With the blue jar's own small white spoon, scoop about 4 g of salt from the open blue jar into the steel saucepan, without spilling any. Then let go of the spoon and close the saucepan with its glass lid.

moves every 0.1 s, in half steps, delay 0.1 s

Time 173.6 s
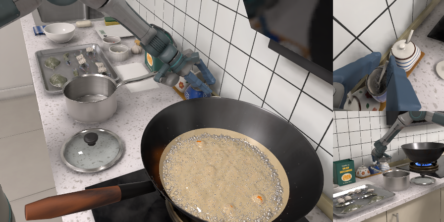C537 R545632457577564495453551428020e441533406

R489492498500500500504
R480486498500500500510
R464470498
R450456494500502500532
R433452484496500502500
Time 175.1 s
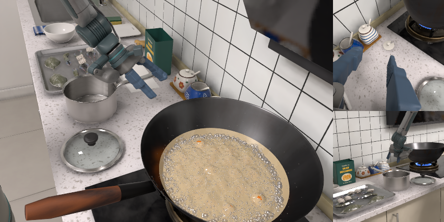C537 R489622424566574484451525416062e416495394

R405506432486498513500
R406512430486498513500
R406516430487498511500
R408518431487498511500
R407518433487496511500
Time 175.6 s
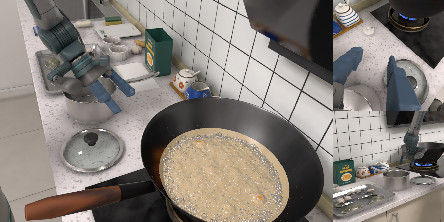C537 R465626406559577477452511413062e408488390

R411518435487498511500
R418518439488498509500
R437514452491498508500
R459508467494500506500
R479504484
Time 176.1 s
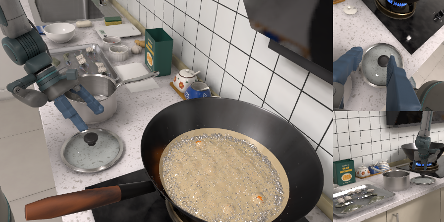C537 R449629394555579472454501411062e402486390

R492500493499500502500
hold
hold
hold
hold
